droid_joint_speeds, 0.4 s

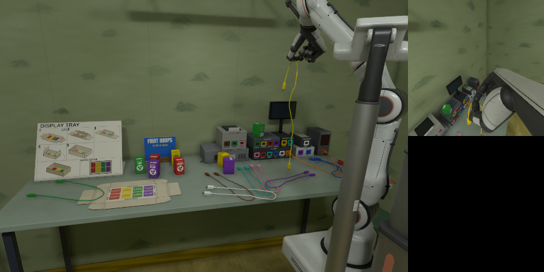R joints -28 -10 57 -89 124 51, 485 35 1411, 61 16 -78, 27 -96 2, 0, tips 25 56 155, 26 74 157, 10 64 89, -14 61 79, -31 59 72. Torso joints 344. Base. Camera -563 670 1391, 94 -21 -27, -21 -98 1

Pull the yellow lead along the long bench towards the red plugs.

[-0.14, -0.13, 0.27, -0.46, 0.62, -0.50, 1.00, 0.000, 0.000, 0.000, 0.000, 0.000, 0.000, 0.000, 0.000, 0.000, 0.000, 0.000, 0.000, 0.000, 0.000, 0.000, 0.000, 0.000, 0.000, 0.000]
